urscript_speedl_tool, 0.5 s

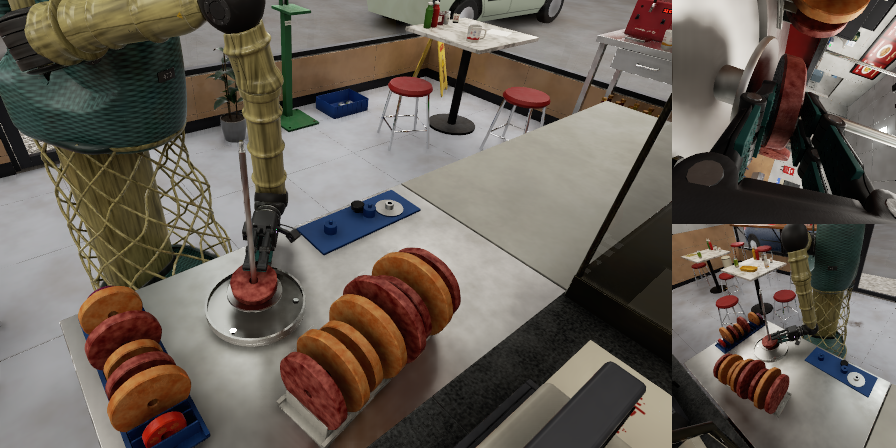R -144 662 697, -3 14 -99, 0 -99 -14, 26. Camera 744, 3 60 80, 100 -5 0

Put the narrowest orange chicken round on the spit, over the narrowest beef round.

speedl(in_tool([-0.017, 0.045, -0.111, 0.12, -0.04, -0.10]), a=5)
rq_move(196)
